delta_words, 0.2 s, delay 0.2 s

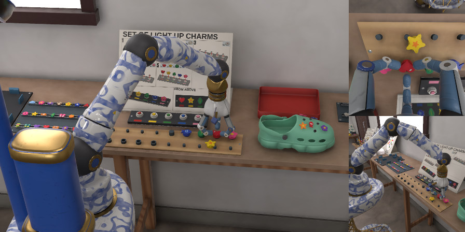R 93 1217 1606, -1 100 0, -78 -1 63, 30, tips 0 -23 133, 20 11 133, -20 11 132. Base. Camera 1236, -3 58 82, 100 4 0

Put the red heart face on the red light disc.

R down 6 tipaway 0t500500500i500500500m500500500
